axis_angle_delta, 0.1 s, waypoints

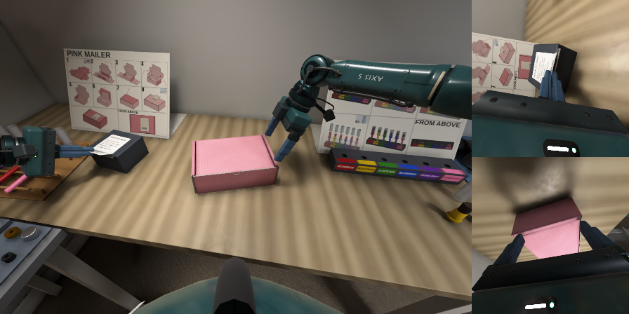R 543 -112 883, -6 37 -93, -100 -9 3, 110. L 521 410 876, 63 -56 -54, -53 19 -82, 0. Base. Head 0 42. Camera 113 -1 1219, 74 0 -67, -1 -100 0

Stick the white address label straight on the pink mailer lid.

right position: 0.6 0.5 -1.0; rotation: 0.00 0.00 1.00 4.0
left position: 0.3 -0.1 1.3; rotation: 0.14 0.99 -0.06 0.4; gripper: 0.0
base: 0.0 0.0 0.0
head: 0.5 -0.6
